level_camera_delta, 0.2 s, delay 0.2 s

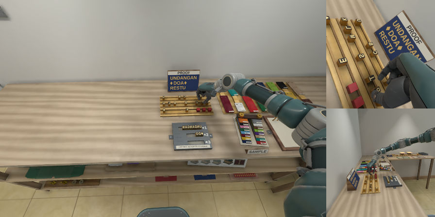R 218 588 532, -1 100 -1, -63 0 78, 13, tips 15 27 124, 15 66 125, 6 44 74, -10 41 66, -21 39 59. Base. Camera 652, 0 78 62, 100 0 0

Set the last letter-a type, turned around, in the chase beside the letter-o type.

R508502543500561499499t500500500i500499500m500500500l499500500 B500500500
